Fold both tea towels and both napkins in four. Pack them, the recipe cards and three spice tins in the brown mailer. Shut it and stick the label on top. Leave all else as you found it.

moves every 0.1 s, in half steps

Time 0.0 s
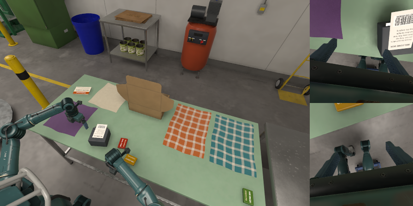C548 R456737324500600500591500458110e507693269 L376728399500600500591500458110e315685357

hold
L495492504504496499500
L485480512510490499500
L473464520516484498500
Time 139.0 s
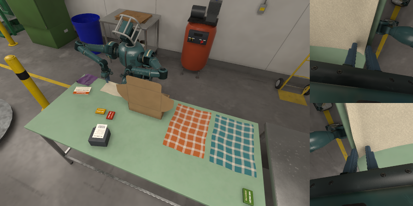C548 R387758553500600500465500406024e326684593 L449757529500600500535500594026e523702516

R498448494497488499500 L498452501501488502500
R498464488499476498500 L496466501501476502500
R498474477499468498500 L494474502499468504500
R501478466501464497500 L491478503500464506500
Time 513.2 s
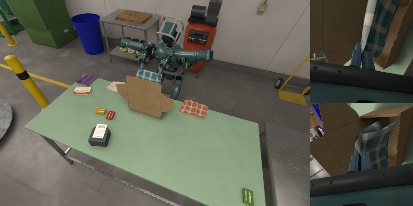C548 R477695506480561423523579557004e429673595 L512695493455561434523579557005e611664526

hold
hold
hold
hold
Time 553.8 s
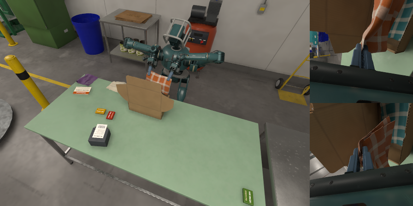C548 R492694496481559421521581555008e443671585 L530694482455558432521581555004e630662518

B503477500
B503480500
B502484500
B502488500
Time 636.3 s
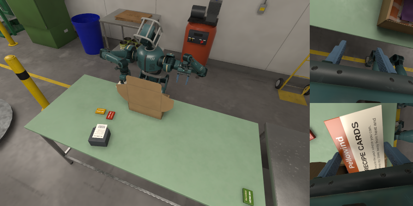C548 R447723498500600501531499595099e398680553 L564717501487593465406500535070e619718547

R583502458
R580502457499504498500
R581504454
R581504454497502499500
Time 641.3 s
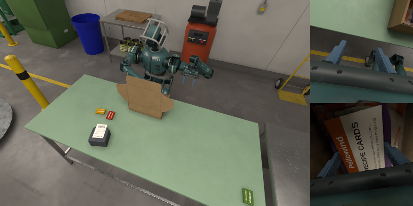C548 R490754473500600500536500593099e441697531 L577717496487593465407500536070e632718541

R500512500
R500512500
R500498500
hold
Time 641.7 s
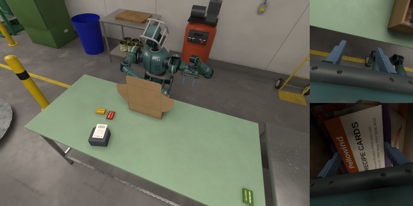C548 R490754473500600500536500593099e441697531 L577717496487593465407500536070e632718541

hold
hold
hold
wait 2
R500500500500500500511
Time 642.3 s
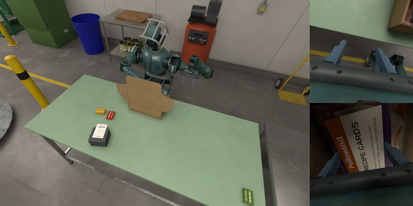C548 R490754473500600500536500593099e441697531 L577717496487593465407500536070e632718541

R500500500502500499500
hold
hold
hold
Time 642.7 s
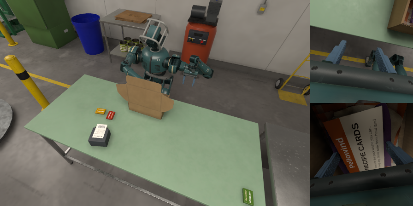C548 R490754473500600501535499593110e441697531 L577717496487593465407500536070e632718541

hold
hold
hold
R500478500
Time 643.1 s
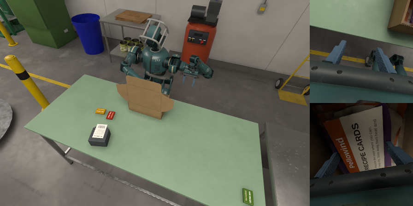C548 R490754473500600501536499593110e441697531 L577717496487593465407500536070e632718541

R498452501
R497422503498496501500
R494406508500490500500
R488402515500486500500
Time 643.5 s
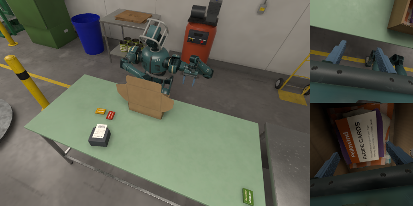C548 R489737474500600500531500595110e442690532 L577717496487593465407500536070e632718541

R480414522500482500484
R468442524501476502500
R459468523501468502500
R451484524501464502500
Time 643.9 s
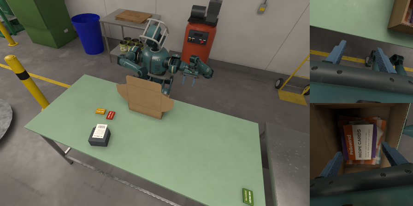C548 R482727478499600500513500599094e436684535 L577717496487593465407500536070e632718541

R442488527499464504500
R434490530499464504500
R431492533501464504500
R427492534501464504500
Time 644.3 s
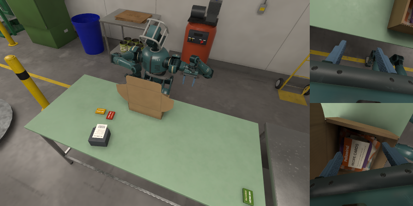C548 R468724484497600499487501599094e423683540 L577717496486593465407500536070e632718541

R425494535501462504500
R423496535499464503500
R423498535499464503500
R427498532499464504500e441502544
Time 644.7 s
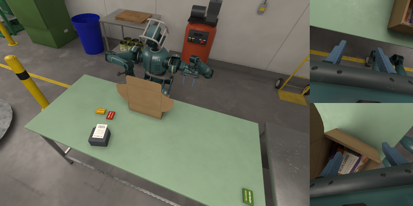C548 R452723492495600497461501592094e408684548 L577717496486593465407500536070e632718541

R432498530499464504500e449502541
R428500525498464505500e449506543
R421506522496464506500
R414508515494466506500
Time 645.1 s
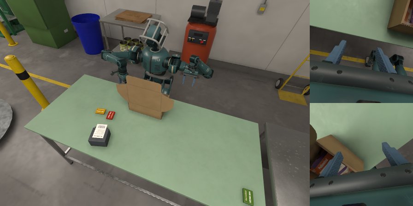C548 R436724496493599493438501579094e397685557 L577717496486593465407500536070e632718542

R410510508494466506500
R407512501494464506500
R409516494492464507500
R415516487492466507500
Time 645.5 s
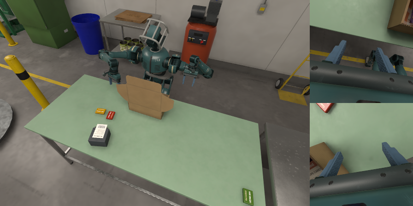C548 R417727496491598485421502561094e387690567 L577717496486593465407500536070e632718542

R422518479492464507500
R434520470492464507500
R448522461492466507500
R461524450492470507500
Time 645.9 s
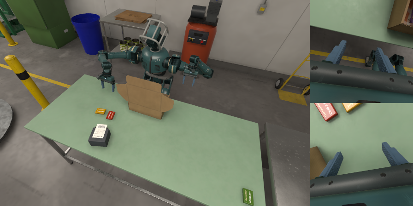C548 R405731490491597478408501539094e384695571 L577717496487593465407500536070e632718541

R466530440489476506500e507512483
R467540429487480505500e509516478
R464546422486480503500
R463548420488480502500
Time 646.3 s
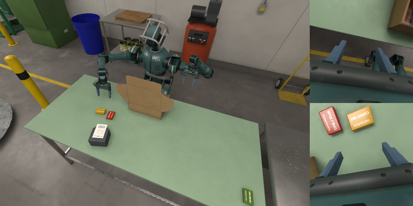C548 R397740475493595469403501524094e386699566 L577717496487593465407500536070e632718541

R467544425489484504500
R474536437491488503500
R482526453492490503500
R491514475
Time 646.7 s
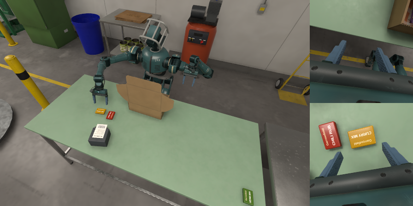C548 R392747463495593464401500515094e390703559 L577717496487593465407500536070e632718541

R497506491
hold
hold
R500510494500500500497
R497520486500500500497
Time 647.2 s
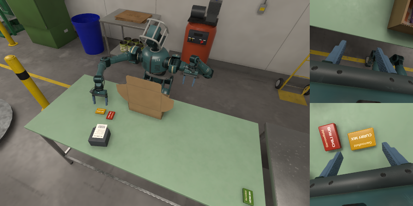C548 R392748463494593463401500515092e391704558 L577717496487593465407500536070e632718541

R495528480
R495526480
R496526482498500501500
R497524484
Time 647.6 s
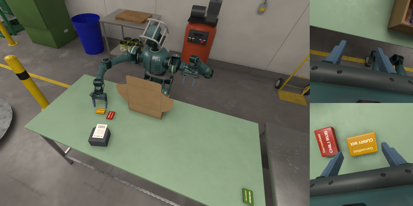C548 R391753459494593463401500515091e394707554 L577717496487593465407500536070e632718541

R499516490
R499506496
hold
hold
hold
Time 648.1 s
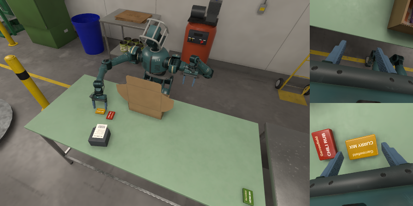C548 R391756458494593463401500515091e394708553 L577717496487593465407500536070e632718541

hold
R499504498
R501508496
R501512496
R499512496
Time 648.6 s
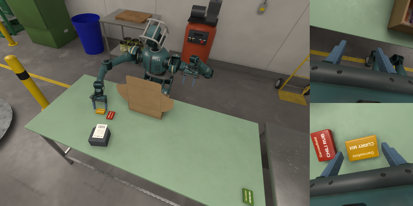C548 R391757457494593463401500515091e395708553 L577717496487593465407500536070e632718541

R499512496
R501512496
R501510497
R499510498
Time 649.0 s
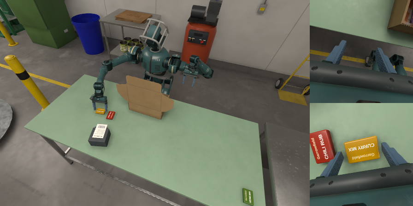C548 R391760456494593463401500515091e396709552 L577717496487593465407500536070e632718541

R499510498
R499508498
R499504498
hold
hold
